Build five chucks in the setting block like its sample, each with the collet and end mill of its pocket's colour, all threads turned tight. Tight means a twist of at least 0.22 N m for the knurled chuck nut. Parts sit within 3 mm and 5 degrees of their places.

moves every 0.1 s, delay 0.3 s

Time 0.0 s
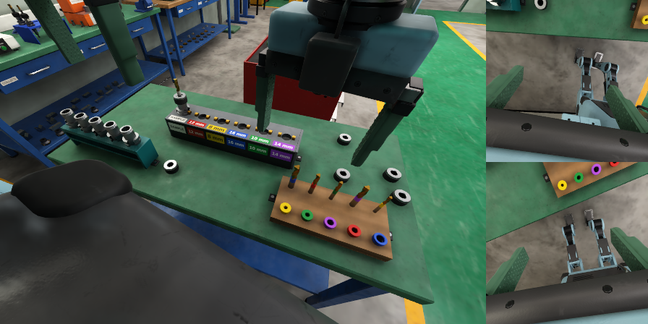C549 R520543295500600499587499450110e583501253 L455530312500600499587499450110e386488281 E530549

hold
R500496500e500502502 L500497499e498501504
R499488499501500500500e500504505 L499489499501500500500e495500510
R498480498501500499500e498499505 L499480499501500499500e494493511
R499474498501500499500e495492502 L499474498501500499500e495485507
R499471499e494488499 L499472498e498480503
R500475499501500500500e494487497 L499475498e499479500
R500480499e494487495 L500480499500500500500e499478497
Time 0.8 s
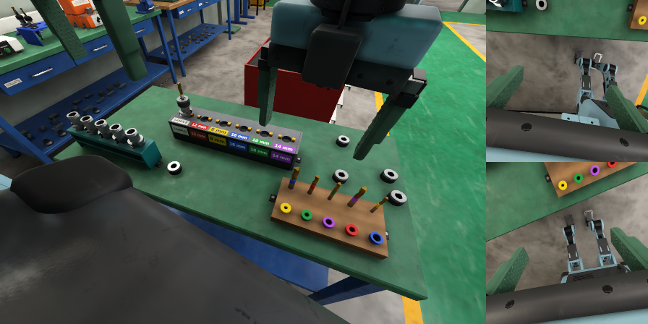C549 R521542297501600501587499450110e584507257 L457529315501600500586499450110e386493287 E530549

R499483500e493487494 L500483500e499478496
R500484501e492487492 L500483501e500477496
R501486501499500500500e491489490 L501485502e502476495
R502492502e491493490 L502491503499500501500e504478496
R502502504498500501500e495504497 L503501505498500501500e505489502
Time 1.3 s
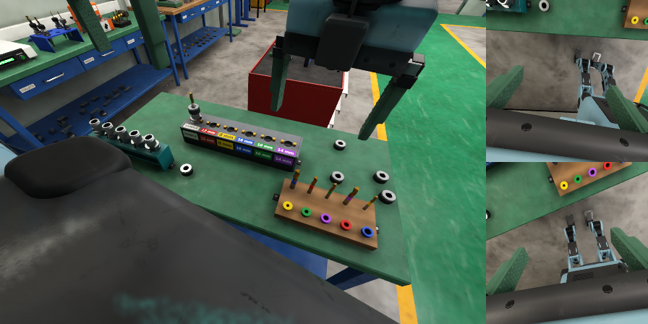C549 R526542306501600502587500450110e586513264 L461530323501600501587499450110e391494296 E530549

R502506504 Le503499504
hold
hold
hold
R500498498500500500500 L500499498500500500500 B501500501
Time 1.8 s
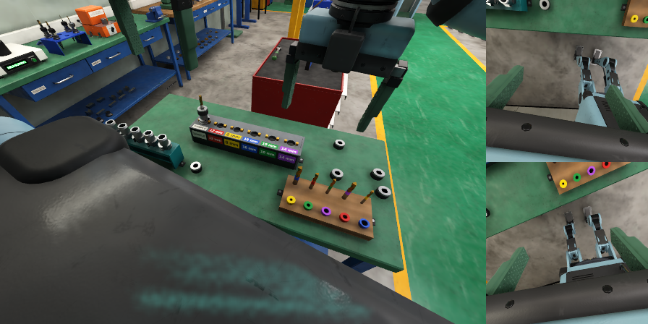C549 R532548315500600499587499450110e588518269 L467534333500600498587499450110e397492304 E530549

B508501511
B519504529
B530506544
B535507550
B531506544
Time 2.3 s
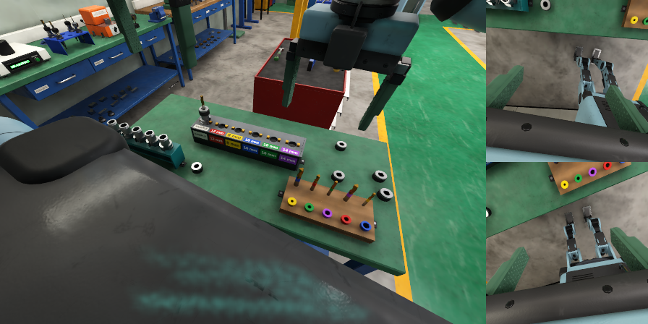C549 R532547315500600499587500450110e588518268 L467533333500600499587499450110e398492305 E530549

B520504529
L498498495
hold
hold
R500500500
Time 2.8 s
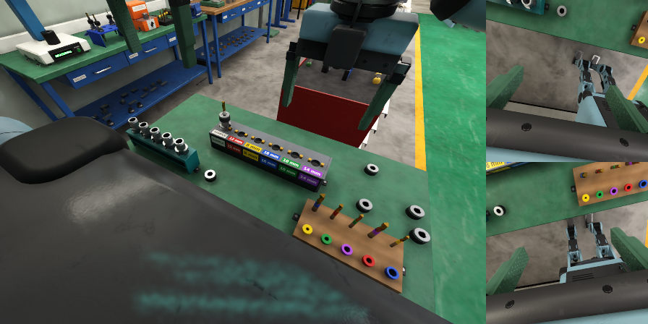C549 R532547315500600498587499450110e587518267 L467534332500600498587499450110e397492302 E530549

hold
hold
hold
hold
hold
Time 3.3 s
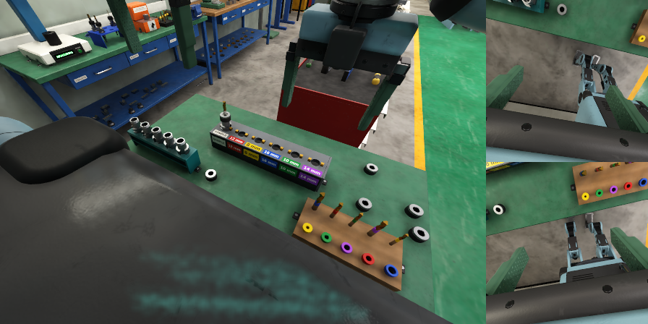C549 R532547315500600499587499450110e588518269 L467534332500600499587499450110e397492303 E530549

hold
E494499
E473494
E442486
E413479
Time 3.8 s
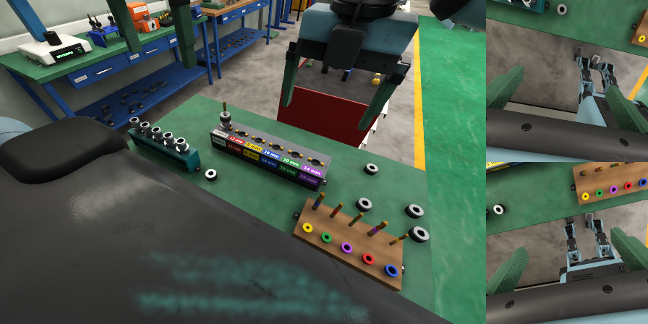C549 R532547315500600499587499450110e588518269 L467534332500600499587499450110e397492303 E530549

E400476
E409478
E438485
hold
hold
